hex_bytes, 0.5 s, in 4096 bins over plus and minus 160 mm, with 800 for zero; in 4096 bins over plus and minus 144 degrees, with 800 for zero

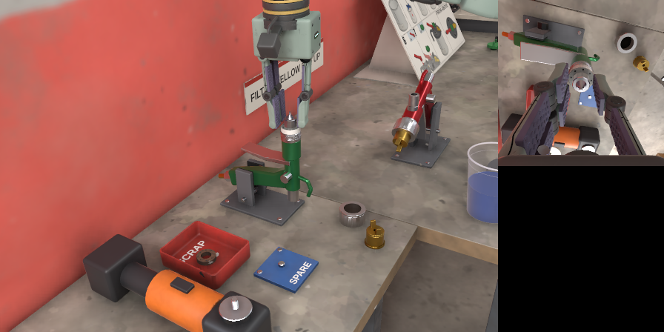R 38 308 682, 0 100 0, 92 0 -39, 27. Camera 498, -4 50 86, 100 8 0

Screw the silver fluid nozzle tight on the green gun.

80880980480080065EFE4
